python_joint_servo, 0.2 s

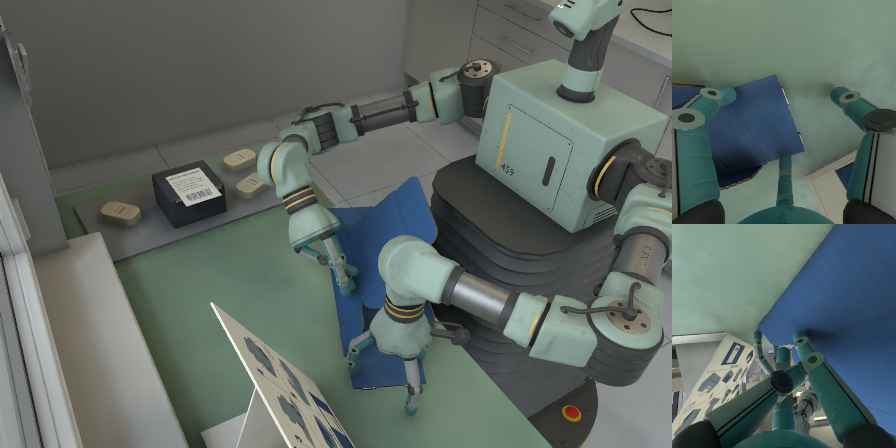R joints 68 31 -59 92 -103 87 60, 516 -12 62, -8 73 -67, -84 32 45, 32, tips 0 34 130, 14 14 156, -16 8 155. L joints 89 34 -87 96 -130 115 99, 520 173 18, 1 3 -100, 25 97 3, 117, tips 0 65 147, 58 -33 146, -60 -32 146. Torso joints 180. Base. Camera 955 639 839, -43 -65 -63, -85 52 4
right.servo_j([1.195, 0.533, -1.024, 1.609, -1.797, 1.525, 1.043])
right.gripper.move(0.032)
right.move_thumb(0.000, 0.034, 0.130)
right.move_index(0.014, 0.014, 0.156)
right.move_middle(-0.016, 0.008, 0.155)
left.servo_j([1.557, 0.595, -1.518, 1.680, -2.270, 2.013, 1.733])
left.gripper.move(0.117)
left.move_thumb(0.000, 0.065, 0.147)
left.move_index(0.058, -0.033, 0.146)
left.move_middle(-0.060, -0.032, 0.146)
torso.move(0.180)
base.move(0.000, 0.000, 0.000)

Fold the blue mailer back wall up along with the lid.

right.servo_j([1.194, 0.533, -1.027, 1.613, -1.803, 1.523, 1.052])
right.gripper.move(0.033)
right.move_index(0.019, 0.017, 0.157)
left.servo_j([1.544, 0.586, -1.541, 1.687, -2.304, 2.011, 1.769])
left.gripper.move(0.102)
left.move_index(0.046, -0.036, 0.148)
left.move_middle(-0.045, -0.022, 0.148)
